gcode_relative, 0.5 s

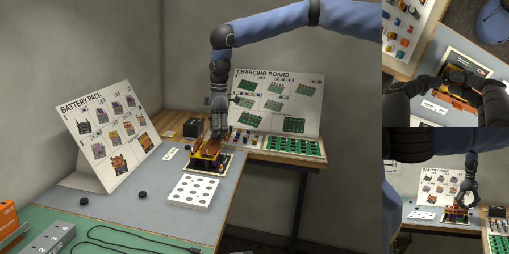R 674 -419 888, 1 2 -100, -42 91 1, 12, tips 0 -18 159, 15 16 160, -15 17 161. Base. Camera 459 615 1320, 27 -90 -35, -96 -30 1

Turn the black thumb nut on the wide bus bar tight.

G91 G1 X-1.7 Y-0.4 Z-0.3 A-0.2 B1.2 C-50.3 S0.0
M100 (middle) 0.0 -0.4 -1.4
